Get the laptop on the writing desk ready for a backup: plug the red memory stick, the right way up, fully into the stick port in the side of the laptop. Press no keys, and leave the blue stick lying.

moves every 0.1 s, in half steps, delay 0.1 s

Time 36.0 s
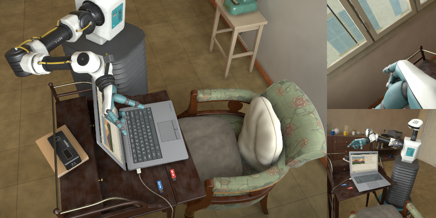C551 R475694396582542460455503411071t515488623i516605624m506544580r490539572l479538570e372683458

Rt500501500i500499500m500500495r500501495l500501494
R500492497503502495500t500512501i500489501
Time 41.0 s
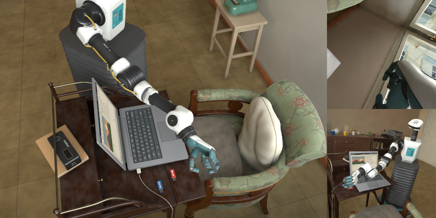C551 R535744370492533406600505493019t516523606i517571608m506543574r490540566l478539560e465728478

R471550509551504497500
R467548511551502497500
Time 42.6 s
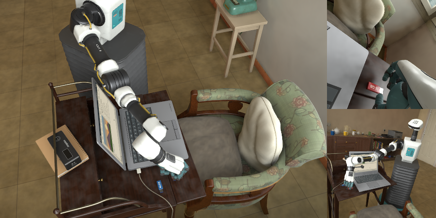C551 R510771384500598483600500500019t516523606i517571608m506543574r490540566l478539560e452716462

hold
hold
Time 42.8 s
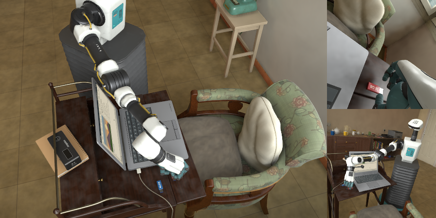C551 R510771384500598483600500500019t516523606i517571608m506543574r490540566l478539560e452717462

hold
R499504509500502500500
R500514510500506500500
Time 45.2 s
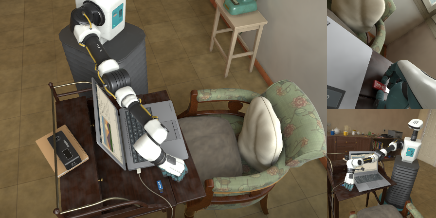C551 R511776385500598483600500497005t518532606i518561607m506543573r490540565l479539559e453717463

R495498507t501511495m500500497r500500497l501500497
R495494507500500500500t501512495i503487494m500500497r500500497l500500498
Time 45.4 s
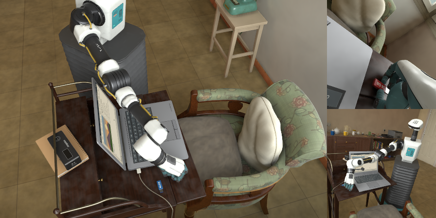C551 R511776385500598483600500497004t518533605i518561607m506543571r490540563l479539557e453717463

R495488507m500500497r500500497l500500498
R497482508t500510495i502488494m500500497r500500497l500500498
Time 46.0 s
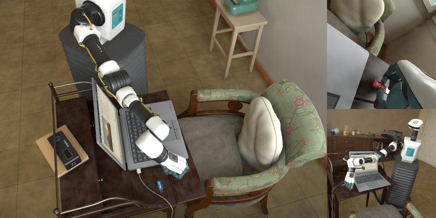C551 R513772385498598480600501497004t518533606i518561608m506544565r491540558l479540553e453719463

R557464526470498504500m500501498
R556480535466498500500r499501499l500501499
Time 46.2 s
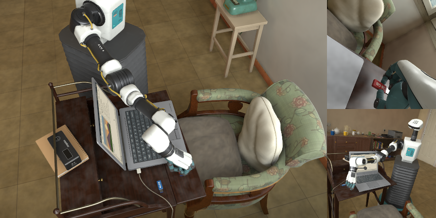C551 R519767386497596473600503498004t518533606i518561608m506544564r491541557l478541552e456720466

R548488539465500497500i501493496m500501499
R539484538468500497500i501494497r499501499
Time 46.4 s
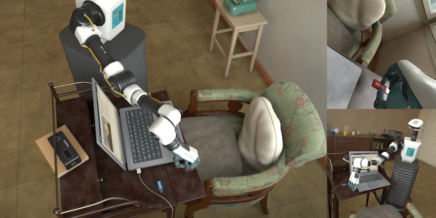C551 R525766390497591459600502498005t518533606i518561608m506545563r490541557l478542551e457730472

R524486535475500497500r500502499
R512492528482500497500
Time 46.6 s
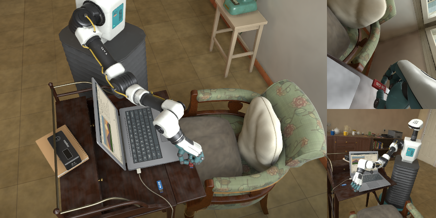C551 R528765393498587451600501498005t518533606i518561608m506545563r490542556l478542551e457736476

R503496517490500497500
hold
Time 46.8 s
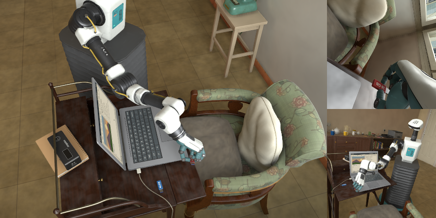C551 R529764394499585447600500498005t518533606i518561608m506545563r490543556l478542551e457739478

Rt500505498
hold
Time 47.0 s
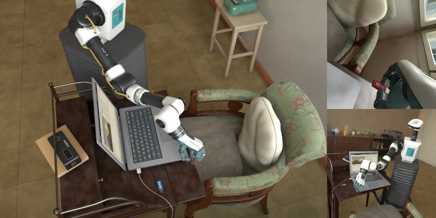C551 R529764394499585447600500498005t518533606i518561608m506545563r490543556l478542551e456739478

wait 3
R498494506
R498492506
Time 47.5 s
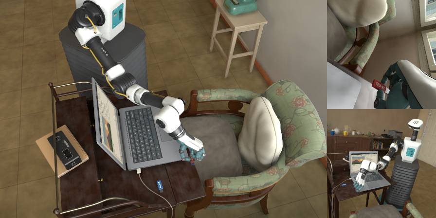C551 R529764394499585447600500498005t518533606i518561608m506545563r490543556l478542551e456739478

hold
hold
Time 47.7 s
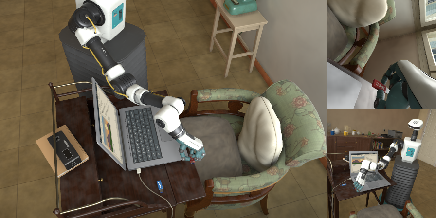C551 R529764395499585447600500498005t518533606i518561608m506545563r490543556l478542551e456739479

hold
R499488502
R499474502498500499500e502474501
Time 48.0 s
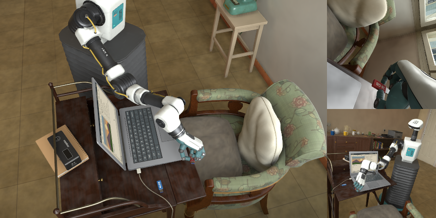C551 R529764395499585447600500498005t518533606i518561608m506545563r490543556l478542551e456739478

R499454502e500450503
R499438504e499430504
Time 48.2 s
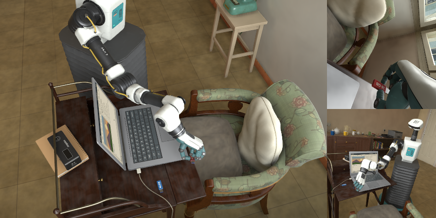C551 R529760394499585447600499498005t518533606i518561608m506545563r490543556l478542551e456736479

R498434506e502426504
R499442504e502428504
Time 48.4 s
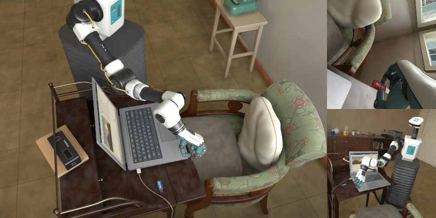C551 R529754395500585447600499498005t518533606i518561608m506545563r490543556l478542551e456729479

R499450502e500430503
R499456502e500432503
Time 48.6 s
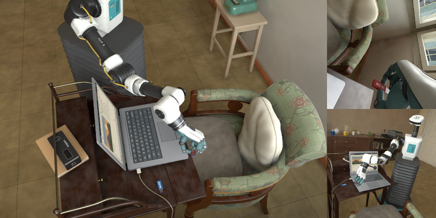C551 R529749395499585447600499498005t518533606i518561608m506545563r490543556l478542551e457722480

R499452502i501493496e500432503
R498454503e500434503
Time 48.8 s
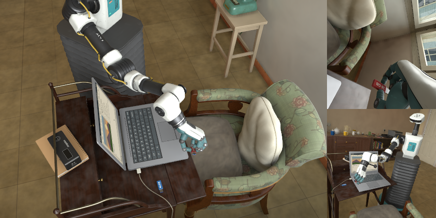C551 R529744395499585447600499498005t518533606i518561608m506545563r490543556l478542551e457716480

R498456503e500434503
R499456504e500432503
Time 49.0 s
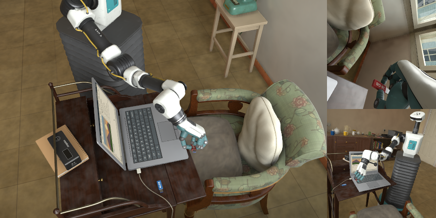C551 R529740395499585447600499498005t518533606i518560608m506545563r490543556l478542551e456710480

R499460504e502430504
R499472504e503438502
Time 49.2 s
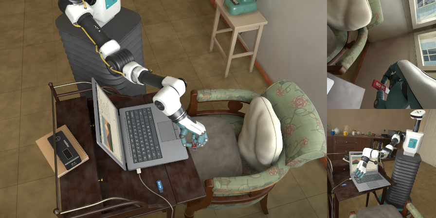C551 R529737395499585447600499498005t518533606i518560608m506545563r490543556l478542551e456704481

R498488503
hold
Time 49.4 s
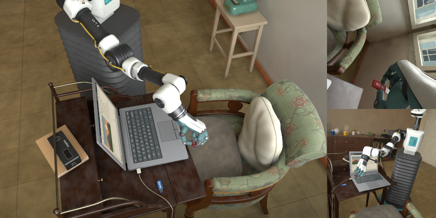C551 R529735395499585447600499498005t518533606i518560608m506545563r490543556l478542551e456701481

R500502503502500501500
hold
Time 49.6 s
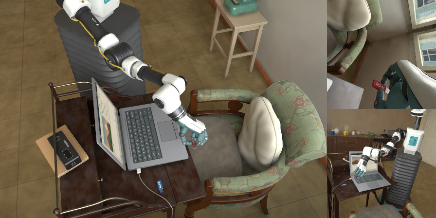C551 R528736395499585447600500498005t518532606i518560608m506545563r490543556l478542551e456699481

R500490503
hold
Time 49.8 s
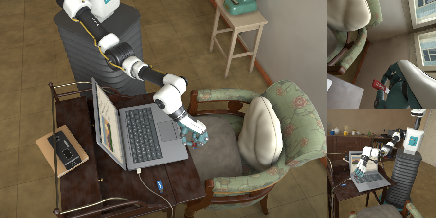C551 R529736395499585447600500498005t518532606i518560608m506545563r490543556l478542551e457699481

R496496512498500499500t500504498i501494496
R494500525t500503499
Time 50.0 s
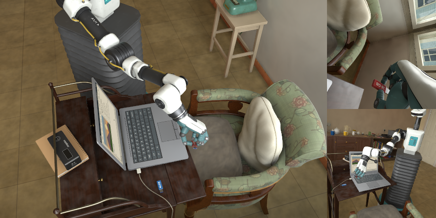C551 R529736395499585447600500498005t518532606i518560608m506545563r490543556l478542551e457699481

R490508549498498499500i501495497
R483512572498496496500
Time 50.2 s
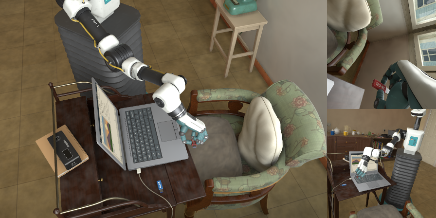C551 R528737397499585447600499498005t518532606i518560608m506545563r490543556l478542551e456702482

R473516594498494496500t499503499
R464516609496494495500i501494497
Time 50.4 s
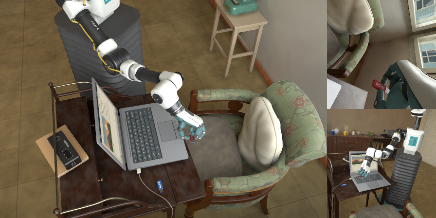C551 R527738404501584446600498499005t518532606i518560608m506545563r490543556l478542551e452710486

R455516618499494494500t499504498
R448518618500494493500t500505498i501493496
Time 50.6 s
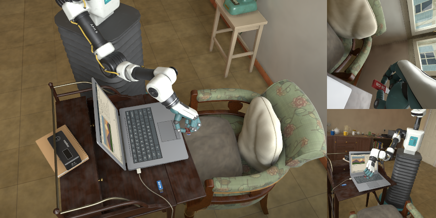C551 R522741418505584445600496502005t517532606i518560608m506545563r490543556l478542551e443725495

R437516610503494492500t501506497i502492495
R429514604506494492500t501507497i502491495
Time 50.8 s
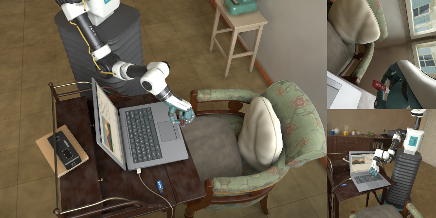C551 R517743429508584446600493504005t518532606i518560608m506545563r490543556l478542551e436732502

R419512597509494494500
R411510591512494494500t500507497
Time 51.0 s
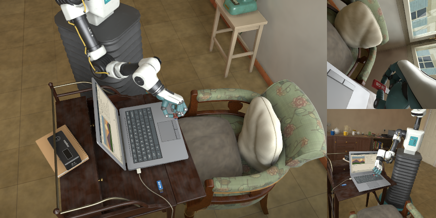C551 R509744438511585448599490506005t518532606i519560607m506545563r490543556l478542551e427738508

R407510586513494495500
R405510585517494497500
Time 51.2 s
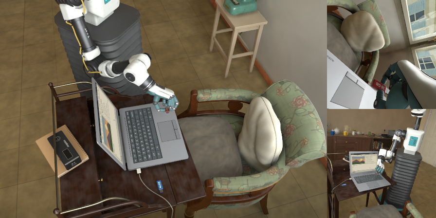C551 R503745444513586451599488507005t518532606i519560607m506545563r490543556l478542551e422739510

R407514583520492499500
R407518583523492502500
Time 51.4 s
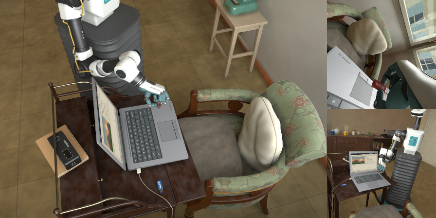C551 R491747455516589457599487508005t518532606i519560607m506545563r490543556l478542551e404742513

R410524581525490506500
R413530581529490508500
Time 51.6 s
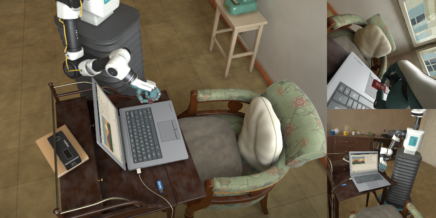C551 R482749463516592465599487510005t518532606i519560607m506545563r490543556l478542551e391741512

R420534575532492510500
R425538567532494513500
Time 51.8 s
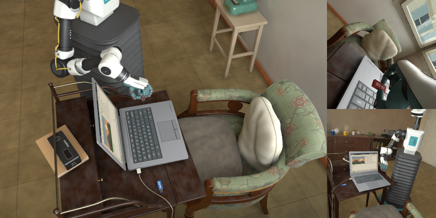C551 R474753471514596474599489512005t518532606i519560607m506545563r490543556l478542551e378736510

R441532556528496512500
R455526542522496511500
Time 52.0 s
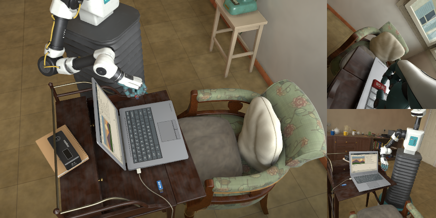C551 R468756477510598484599492513005t518532606i519560607m506545563r490543556l478542551e368731507

R476514527515498506500t500504498i501494496
R489506512t499502499i500496497
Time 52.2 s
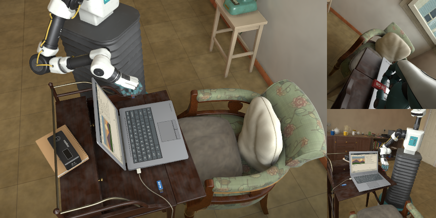C551 R465758479508599488599493513005t518532606i519560607m506545563r490543556l478542551e365729506

R499500504m500500501r500500501
Rl501500501
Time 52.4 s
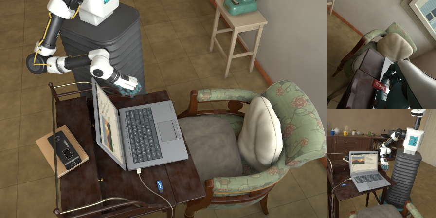C551 R464759480508599490599494513005t518532606i518561607m506545563r490543556l478542551e362726504

Ri501495498
hold
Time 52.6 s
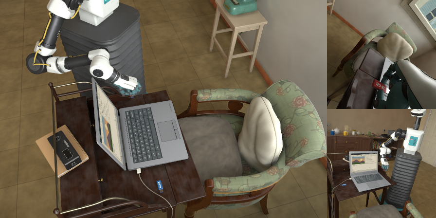C551 R464759480508599490599494513005t518532606i518561607m506545563r490543557l479542552e363726504

hold
R504498501
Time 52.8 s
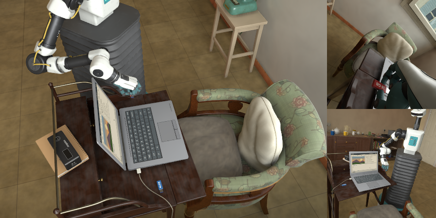C551 R464759480508599491599494513005t518532606i518561608m506545563r490543557l479542552e363726504

R506500499
hold
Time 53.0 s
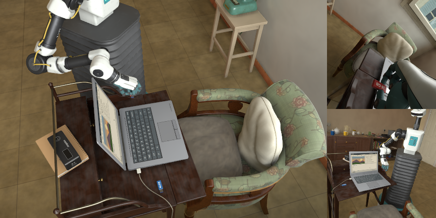C551 R464759480508599490599494513005t518532606i518561608m506545563r490543557l479542552e363727504

hold
hold
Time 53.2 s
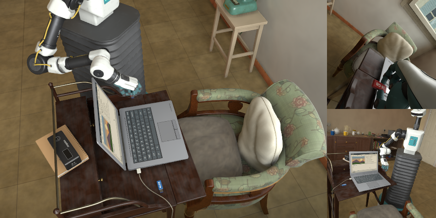C551 R464759480508599490599494513005t517532606i518561608m506545563r490543557l479542552e363727504

R502506501
R503518502
R503536502500502500500
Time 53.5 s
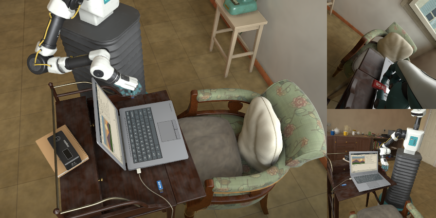C551 R464760480508599491599494513005t517532606i518561608m506545563r490543557l479542552e364728506

R503548502500504500500
R503556502
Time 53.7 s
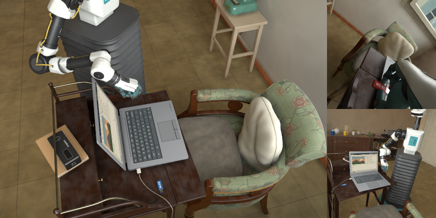C551 R465764480508599491599493512005t517532606i518561608m506545563r490543557l479542552e366731511

R503554502499502502500
R503544502499502502500
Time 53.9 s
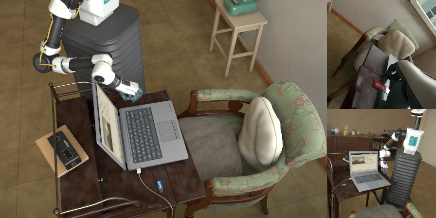C551 R465770480507599491599494511005t517532606i518561608m506545563r490543557l479542552e368734515

R502528501
R502514501
